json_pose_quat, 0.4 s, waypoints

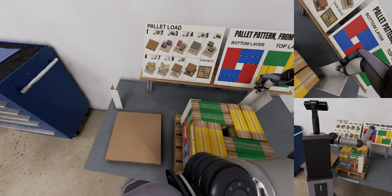R 254 -656 364, -6 5 -100, 92 -39 -8, 0, tips 13 31 105, 17 44 106, 3 43 104, -10 41 103. Base. Head -23 53. Camera 118 -32 788, 56 -23 -80, -39 -92 0
{"arm": {"position": [0.254, -0.656, 0.364], "rotation": [0.038, -0.833, -0.552, 0.012], "gripper": 0.000, "thumb": [0.013, 0.031, 0.105], "index": [0.017, 0.044, 0.106], "middle": [0.003, 0.043, 0.104], "ring": [-0.010, 0.041, 0.103]}, "base": [0.000, 0.000, 0.000], "head": [-0.401, 0.921]}

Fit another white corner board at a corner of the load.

{"arm": {"position": [0.255, -0.645, 0.331], "rotation": [0.042, -0.830, -0.556, 0.015], "thumb": [0.012, 0.043, 0.100], "index": [0.017, 0.036, 0.103], "middle": [0.003, 0.042, 0.103], "ring": [-0.010, 0.039, 0.102]}}
